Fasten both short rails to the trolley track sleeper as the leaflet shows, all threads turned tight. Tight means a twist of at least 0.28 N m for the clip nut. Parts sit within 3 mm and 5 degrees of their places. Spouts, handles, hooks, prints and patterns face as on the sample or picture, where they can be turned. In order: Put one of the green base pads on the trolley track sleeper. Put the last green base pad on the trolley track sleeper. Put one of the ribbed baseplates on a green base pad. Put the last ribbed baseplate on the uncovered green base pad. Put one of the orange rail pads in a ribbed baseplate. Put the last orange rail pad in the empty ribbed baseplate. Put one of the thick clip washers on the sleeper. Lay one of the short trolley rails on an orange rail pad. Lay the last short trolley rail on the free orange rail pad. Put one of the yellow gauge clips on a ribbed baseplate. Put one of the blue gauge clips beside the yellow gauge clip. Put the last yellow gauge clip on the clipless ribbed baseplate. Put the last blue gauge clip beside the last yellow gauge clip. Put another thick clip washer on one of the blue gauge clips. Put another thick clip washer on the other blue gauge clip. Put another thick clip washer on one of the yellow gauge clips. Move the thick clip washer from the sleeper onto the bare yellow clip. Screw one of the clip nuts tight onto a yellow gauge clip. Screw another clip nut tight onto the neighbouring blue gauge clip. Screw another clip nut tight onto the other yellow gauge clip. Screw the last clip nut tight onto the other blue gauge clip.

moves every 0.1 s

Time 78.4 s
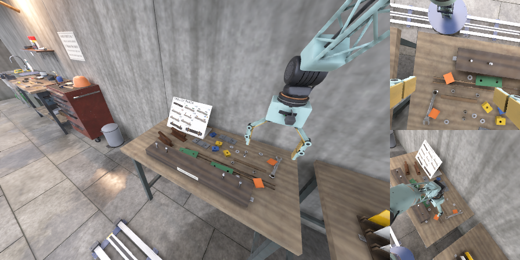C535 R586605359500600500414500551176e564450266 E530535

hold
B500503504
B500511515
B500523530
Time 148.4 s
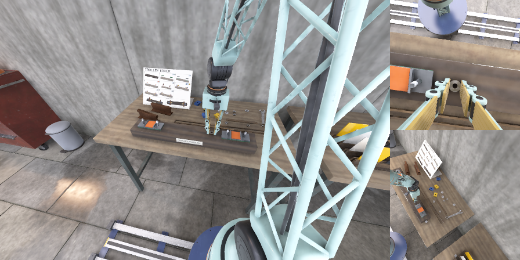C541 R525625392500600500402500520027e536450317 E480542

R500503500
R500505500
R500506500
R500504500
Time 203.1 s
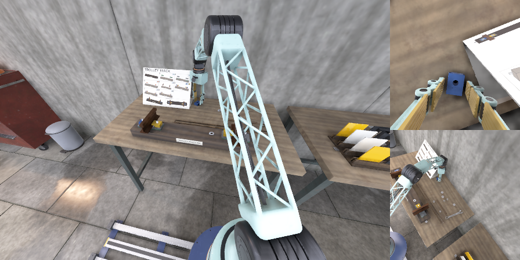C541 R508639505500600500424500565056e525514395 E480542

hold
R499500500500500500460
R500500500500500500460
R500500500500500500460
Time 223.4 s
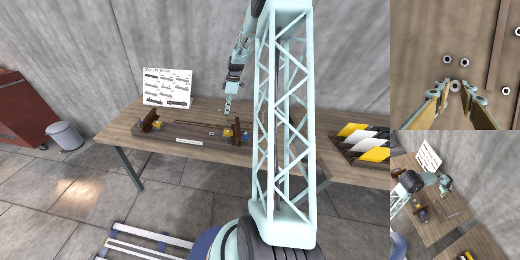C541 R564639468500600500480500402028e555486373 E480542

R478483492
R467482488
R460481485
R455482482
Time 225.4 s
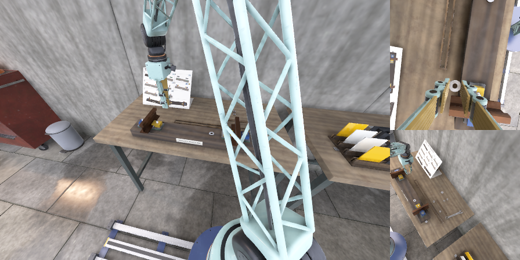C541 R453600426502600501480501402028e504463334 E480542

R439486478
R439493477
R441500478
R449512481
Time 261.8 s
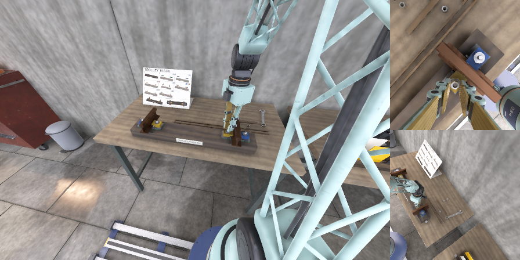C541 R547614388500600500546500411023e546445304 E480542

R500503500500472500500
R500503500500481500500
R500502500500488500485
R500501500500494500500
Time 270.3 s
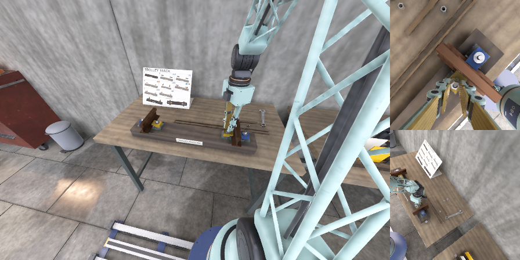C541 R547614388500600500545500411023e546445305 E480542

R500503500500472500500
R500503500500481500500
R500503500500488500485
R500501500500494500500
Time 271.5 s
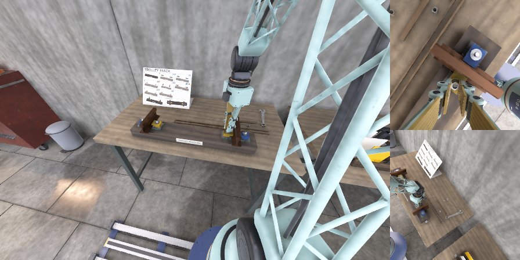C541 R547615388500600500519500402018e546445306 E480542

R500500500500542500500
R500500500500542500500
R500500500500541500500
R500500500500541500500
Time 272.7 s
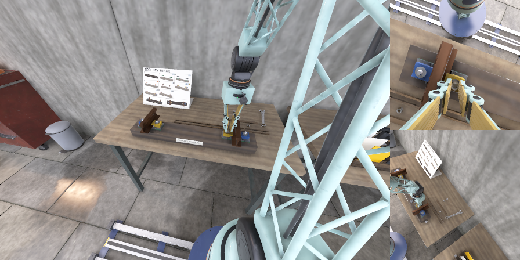C541 R547615388500600500400500507018e546445306 E480542

R500500500500542500500
R500500500500542500500
R500500500500541500500
R500500500500541500500
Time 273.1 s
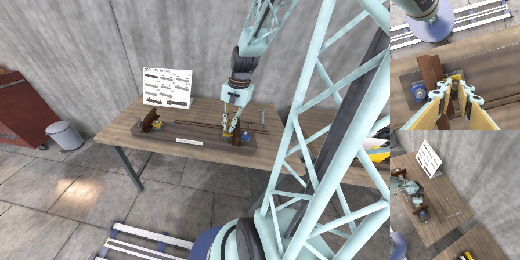C541 R547615388500600500422500563018e546445306 E480542

R500500500500542500500
R500500500500542500500
R500500500500541500500
R500500500500541500500
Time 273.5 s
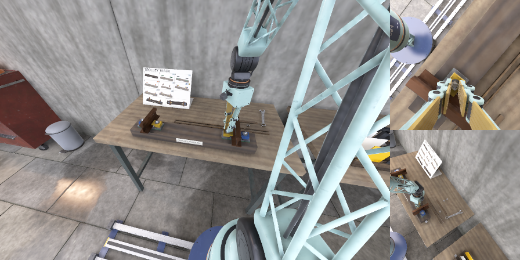C541 R547615388500600500473500596018e546445306 E480542

R500500500500542500500
R500500500500542500500
R500500500500541500500
R500500500500541500500
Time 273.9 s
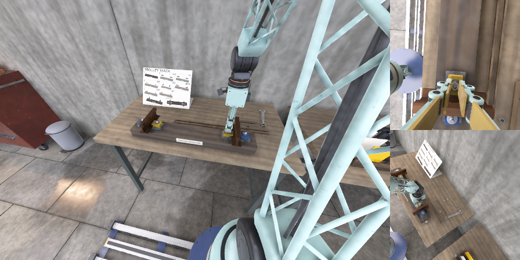C541 R547615388500600500533500594018e546445306 E480542

R500500500500542500500
R500500500500542500500
R500500500500542500500
R500500500500542500500
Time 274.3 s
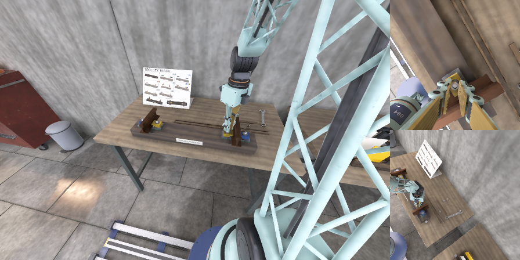C541 R547615388500600500582500558018e546446306 E480542

R500500500500537500500
R500500500500529500500
R500500500500520500500
R500500500500512500510
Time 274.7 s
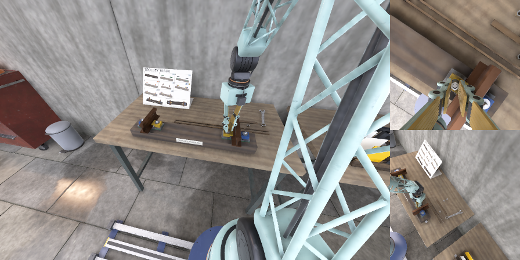C541 R547615388500600500597500523018e546446306 E480542

R500500500500507500505
hold
hold
hold
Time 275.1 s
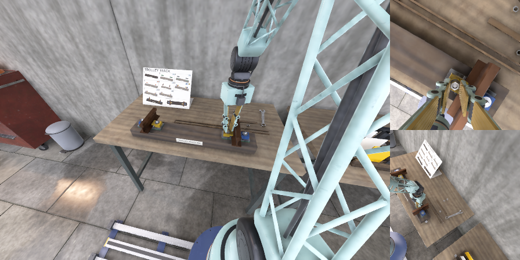C541 R547615388500600500598500519023e546446306 E480542

hold
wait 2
R500497500500485500500
R500495500500470500500
R500495500500462500500
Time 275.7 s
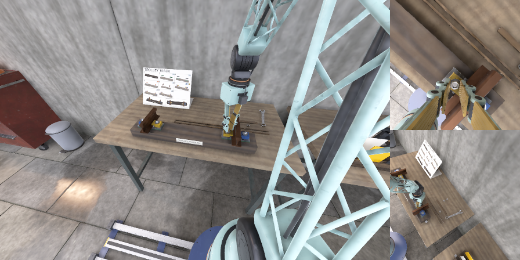C541 R547614388500600500589500545023e546445305 E480542

R500499500500460500500
R500500500500459500500
R500500500500458500500
R500500500500458500500
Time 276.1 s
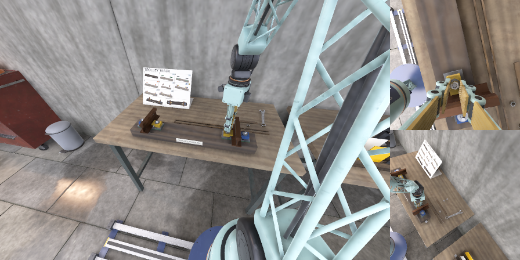C541 R547614388500600500548500588023e546445305 E480542

R500500500500459500500
R500500500500459500500
R500500500500459500500
R500500500500458500500
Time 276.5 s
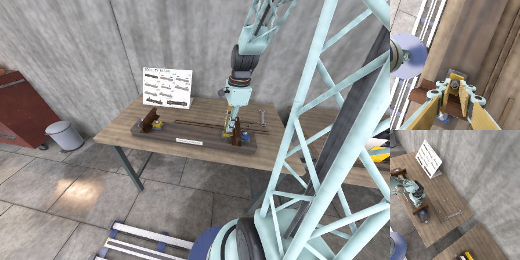C541 R547614388500600500489500599023e546445305 E480542

R500500500499458500500
R500500500499459500500
R500500500500459500500
R500500499500459500500
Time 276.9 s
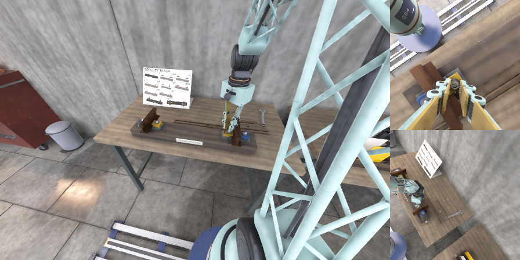C541 R547614388500600500434500575023e546445305 E480542

R500500499500459500500
R500500500500458500500
R500500500500458500500
R500500500500459500500
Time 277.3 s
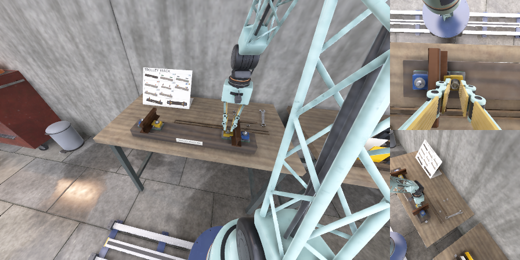C541 R547614387500600500403500523023e546445305 E480542

R500500500500459500500
R500500500500459500500
R500500500500459500500
R500500500500458500500
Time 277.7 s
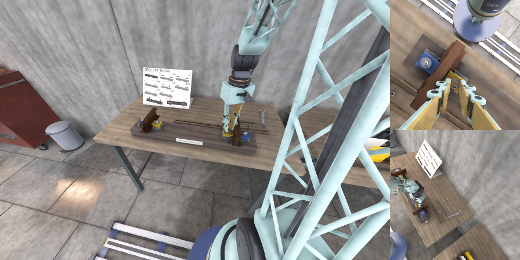C542 R547614387500600500407500464023e546445305 E480542

R500500500500458500500
R500500501500459500500
R500500500500459500500
R500500500500458500500
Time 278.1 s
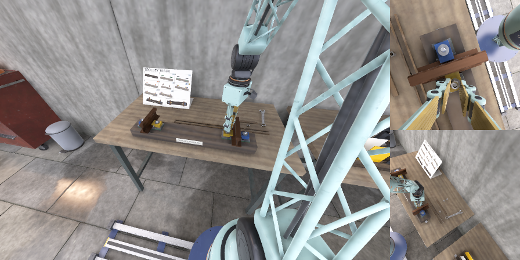C541 R547614388500600500444500417023e546445305 E480542

R500500500500458500500
R500500500500459500500
R500500499500459500500
R500500500500459500500
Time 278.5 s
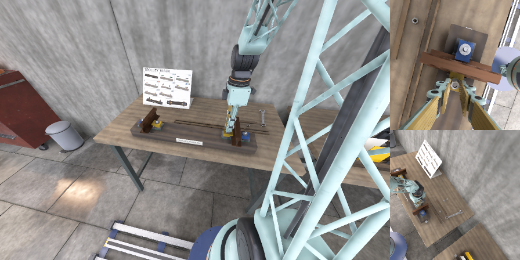C541 R547614387500600500502500400023e546445305 E480542

R500500500500459500500
R500501500500459500500
R500502500500463500500
R500503500500471500500
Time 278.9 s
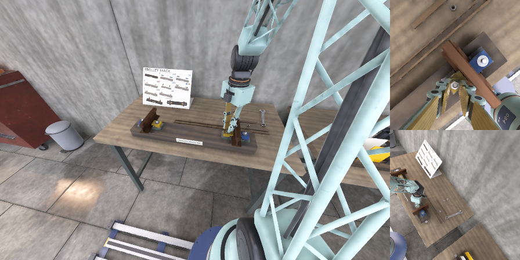C541 R547615387500600500555500417023e546445305 E480542

R500503500500481500500
R500503500500489500485
R500501500500494500500
hold
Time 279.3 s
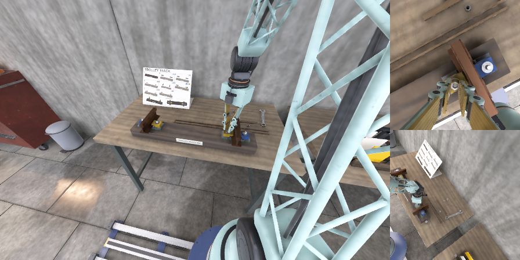C541 R547615387500600500568500426018e546446306 E480542

hold
hold
R500500500500510500500
R500500500500525500500
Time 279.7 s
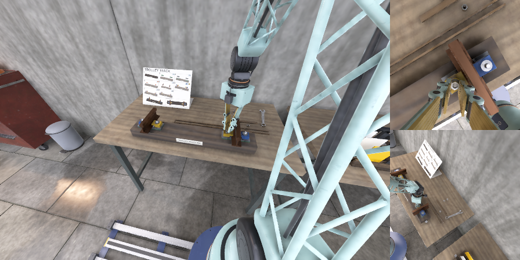C541 R547616387500600500560500420018e546446306 E480542

R500500500500536500500
R500500500500540500500
R500500500500541500500
R500500500500542500500
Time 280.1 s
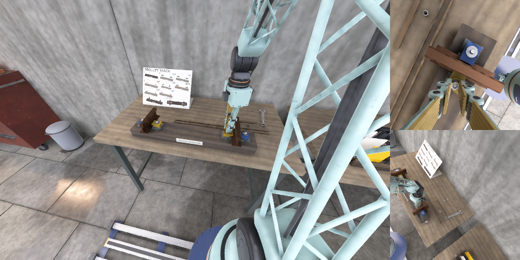C541 R547616388500600500505500400018e546446306 E480542

R500500500500542500500
R500500500500542500500
R500500500500542500500
R500500500500541500500
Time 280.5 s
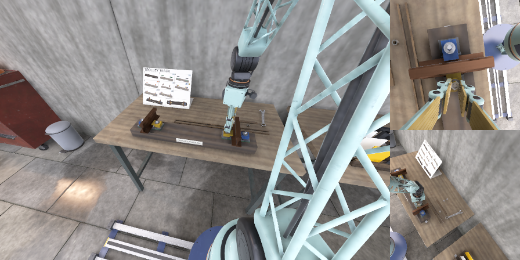C541 R547616388500600500446500416018e546446306 E480542

R500500500500541500500
R500500500500542500500
R500500500500542500500
R500500499500542500500
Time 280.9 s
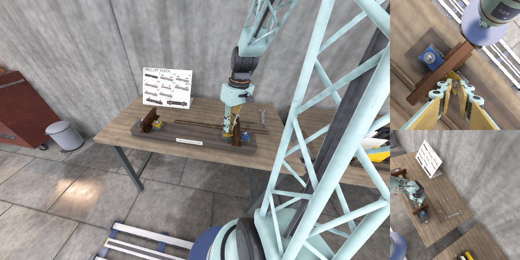C541 R547616388500600500408500462018e546446306 E480542

R500500499500542500500
R500500499500541500500
R500500499500541500500
R500500499500542500500
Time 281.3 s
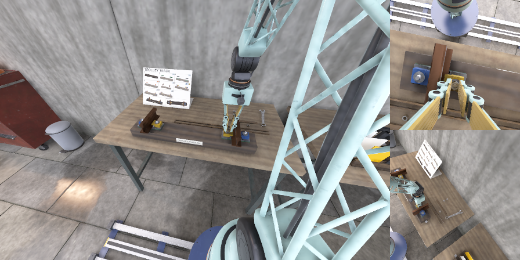C541 R547616388500600500402500522018e546445306 E480542

R500500500499542500500
R500500500499542500500
R500500500500541500500
R500500499500541500500
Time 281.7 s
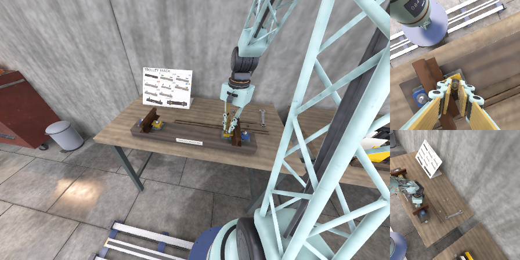C541 R547616388500600500433500574018e546446306 E480542

R500500500500542500500
R499500500500542500500
R499500500500542500500
R499500500500541500500
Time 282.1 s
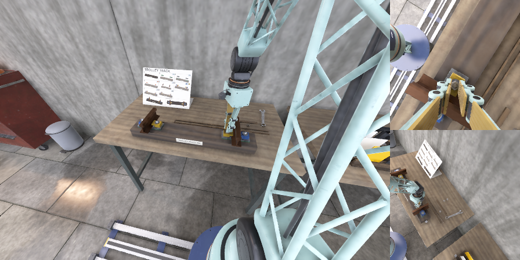C541 R547616388500600500488500599018e546446306 E480542

R500500500500542500500
R500500500500542500500
R500500500500542500500
R499500500500541500500
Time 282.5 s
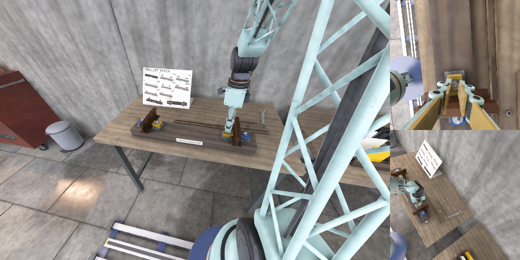C541 R547616387500600500547500588018e546446306 E480542

R499500500500541500500
R499500500500542500500
R500500500500542500500
R500500500500537500500
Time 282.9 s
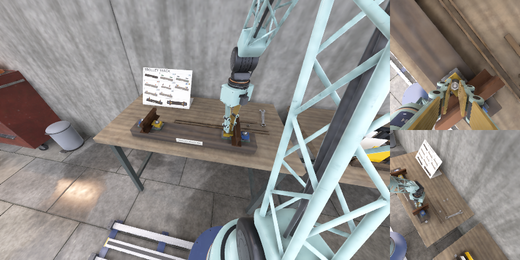C541 R547616387500600500589500545018e546446306 E480542

R500500500500529500500
R500500500500520500500
R500500500500513500510
R500500500500507500505
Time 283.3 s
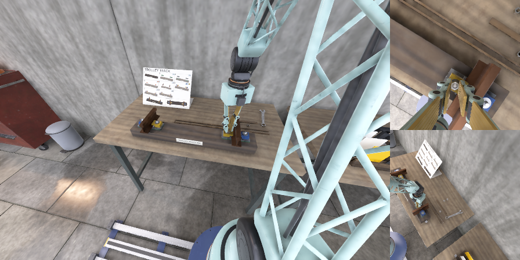C541 R547616387500600500598500520018e546446306 E480542

hold
hold
hold
hold
R500497501500485500500
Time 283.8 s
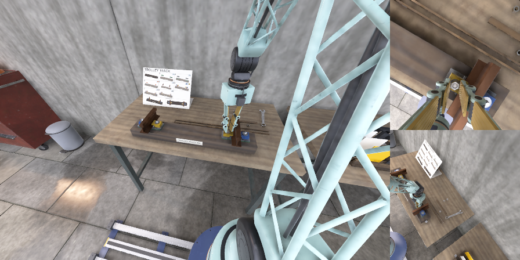C541 R547616387500600500598500521023e546446306 E480542

R500495500500471500500
R500495500500462500500
R500498500500460500500
R500500500500459500500
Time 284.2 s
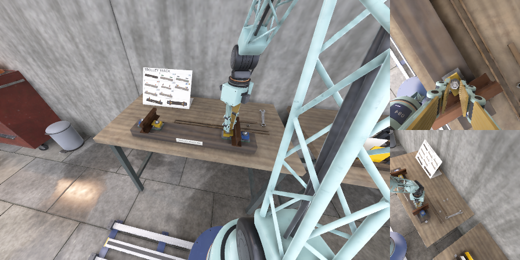C541 R547614388500600500572500569023e546445305 E480542

R500501500500459500500
R500500500500459500500
R500500500500459500500
R500500500500458500500
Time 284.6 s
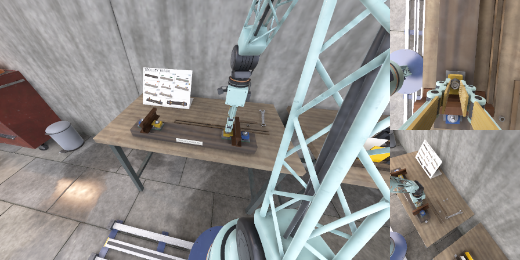C541 R547614388500600500520500598023e546445305 E480542

R500500500500458500500
R500500500500459500500
R500500500500459500500
R500500500500459500500
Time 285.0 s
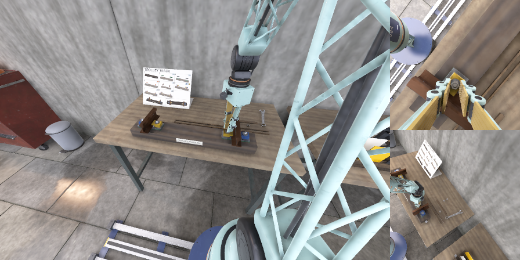C541 R547614388500600500467500594023e546445305 E480542

R500500500500459500500
R500500500500459500500
R500500500499459500500
R500500500500459500500
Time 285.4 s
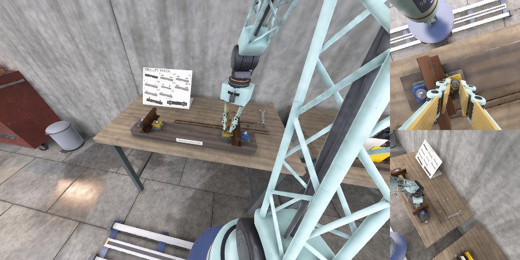C541 R547614388500600500415500553023e546445305 E480542

R500500500500459500500
R500500500500459500500
R500500501500459500500
R500500500500458500500
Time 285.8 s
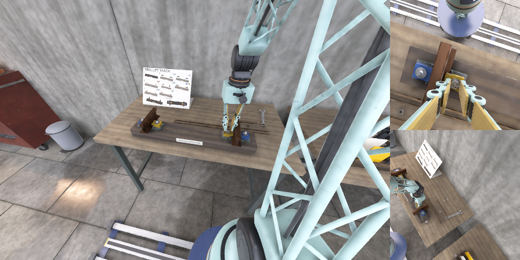C541 R547614388500600500400500495023e546445305 E480542

R500500499500458500500
R500500500500459500500
R500500500500459500500
R500500500500459500500
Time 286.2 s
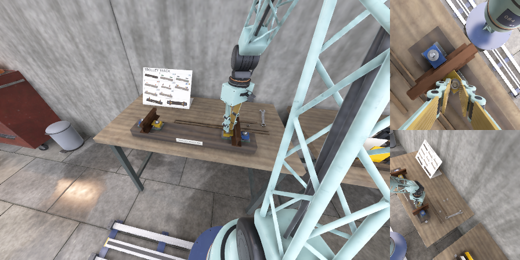C541 R547614388500600500421500439023e546445305 E480542

R500500500500459500500
R500500500500459500500
R500500500500459500500
R500500500500459500500
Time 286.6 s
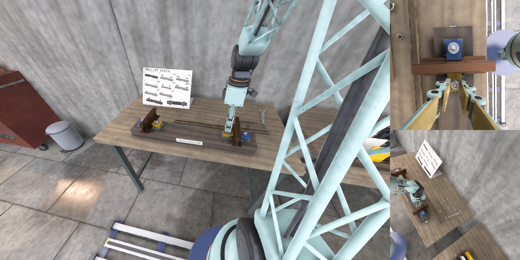C541 R547614388500600500470500405023e546445305 E480542

R500500500500459500500
R500500500500459500500
R500500500500459500500
R500501500500458500500
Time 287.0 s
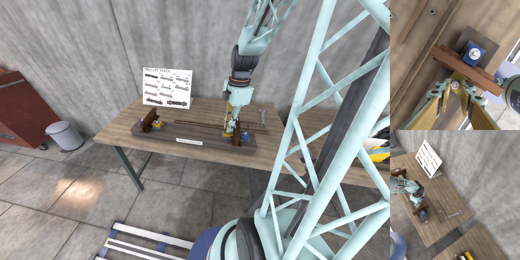C541 R547614388500600500530500405023e546445305 E480542

R500502500500463500500
R500503500500472500500
R500503500500481500500
R500503500500488500485
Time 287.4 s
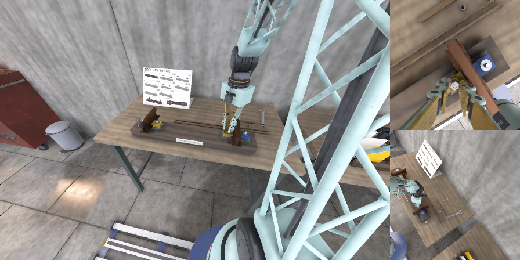C541 R547616388500600500563500423023e546446306 E480542

R500501500500494500500
hold
R500500500
hold
